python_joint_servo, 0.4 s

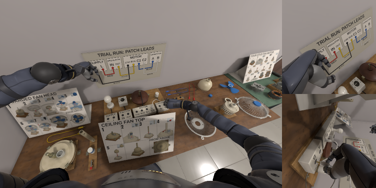R joints 30 47 -54 78 132 -33 -154, 579 -206 92, 77 26 -58, -27 96 7, 1, tips 16 35 124, 17 57 125, 7 45 63, -11 43 56, -22 42 51. L joints 78 76 -75 126 51 -51 66, 540 251 395, 30 -26 -92, -95 0 -31, 14, tips 15 -26 124, 15 -68 126, 6 -43 74, -10 -40 66, -21 -39 60. Torso joints 828. Base. Head 0 50. Camera 128 0 735, 64 0 -77, 0 -100 0
right.servo_j([0.517, 0.828, -0.948, 1.357, 2.301, -0.582, -2.685])
right.gripper.move(0.001)
right.move_thumb(0.016, 0.035, 0.124)
right.move_index(0.017, 0.057, 0.125)
right.move_middle(0.007, 0.045, 0.063)
right.move_ring(-0.011, 0.043, 0.056)
right.move_little(-0.022, 0.042, 0.051)
left.servo_j([1.363, 1.319, -1.304, 2.202, 0.882, -0.890, 1.152])
left.gripper.move(0.014)
left.move_thumb(0.015, -0.026, 0.124)
left.move_index(0.015, -0.068, 0.126)
left.move_middle(0.006, -0.043, 0.074)
left.move_ring(-0.010, -0.040, 0.066)
left.move_little(-0.021, -0.039, 0.060)
torso.move(0.828)
base.move(0.000, 0.000, 0.000)
head.move(0.001, 0.871)

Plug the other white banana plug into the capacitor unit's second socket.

right.servo_j([0.448, 0.791, -0.853, 1.340, 2.251, -0.607, -2.710])
right.gripper.move(0.000)
right.move_thumb(0.019, 0.051, 0.119)
right.move_index(0.019, 0.041, 0.119)
right.move_ring(-0.011, 0.043, 0.055)
left.servo_j([1.363, 1.319, -1.305, 2.203, 0.881, -0.890, 1.153])
head.move(0.001, 0.870)
